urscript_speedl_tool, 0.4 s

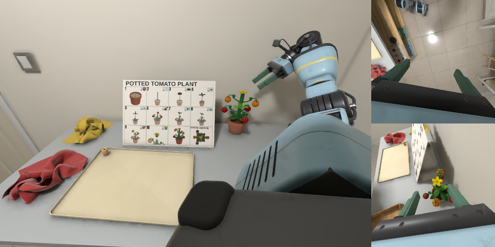R 311 197 645, -71 70 8, 11 0 99, 70. L -413 50 -243, 0 100 0, -50 0 -87, 110. Base. Head -60 32. Camera 462, 0 53 85, 100 0 0

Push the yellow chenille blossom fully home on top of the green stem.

speedl(in_tool([-0.006, -0.041, -0.093, 0.00, 0.00, 0.00]), a=5) # right
rq_move(46) # right
speedl(in_tool([0.000, 0.000, 0.000, 0.00, 0.00, 0.00]), a=5) # left
rq_move(0) # left
set_base([0.000, 0.000, 0.000])
set_head([0.00, 0.00])
